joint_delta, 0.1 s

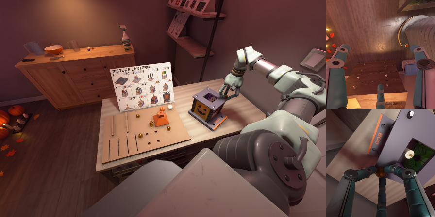R joints 115 100 -111 79 -132 113 129, 262 -709 181, 0 -1 -100, 99 -11 0, 23, tips 0 -19 147, 17 7 145, -15 14 147. L joints 51 95 -39 116 -125 124 -110, 308 502 277, 0 0 -100, 0 -100 0, 142, tips 0 82 147, 71 -41 147, -71 -41 147. Torso joints 410. Base. Head -40 46. Camera 84 -52 646, 53 -45 -72, -65 -76 0

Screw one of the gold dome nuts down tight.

R500501499501500499501506t500495500i504504501m494501500 B500500500
